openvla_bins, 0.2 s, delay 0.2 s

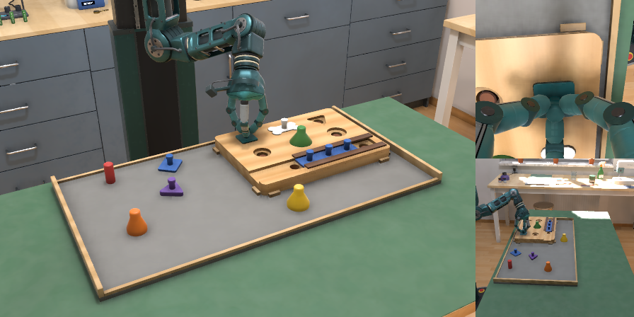R 22 -74 1382, 1 86 50, 11 -50 86, 12, tips 0 -14 151, 12 7 151, -12 7 151. Base. Camera 699, -2 -86 -50

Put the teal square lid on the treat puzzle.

128 128 128 128 128 128 32 128 127 128 130 129 128 126 129 128 128 128 128
